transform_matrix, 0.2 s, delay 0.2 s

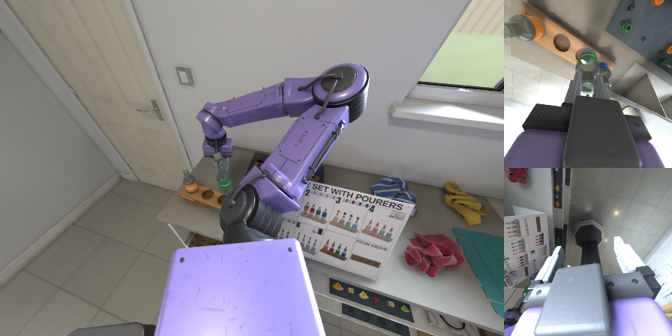R 483 -73 433, 0 0 -100, 0 -100 0, 94. L -19 546 239, 1 1 -100, 100 -9 1, 26. Base. Head 85 46. Camera 57 80 703, 6 70 -72, 100 -9 0
right matrix: 1.000 -0.002 0.000 0.483 -0.002 -1.000 0.000 -0.073 0.000 0.000 -1.000 0.433; gripper: 0.094
left matrix: 0.086 0.996 0.006 -0.019 0.996 -0.086 0.006 0.546 0.006 0.005 -1.000 0.239; gripper: 0.026
base: 0.000 0.000 0.000
head: 1.483 0.798

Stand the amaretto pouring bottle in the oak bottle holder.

left matrix: 0.084 0.996 -0.001 -0.037 0.996 -0.084 -0.001 0.529 -0.002 -0.001 -1.000 0.209; gripper: 0.015
head: 1.481 0.798
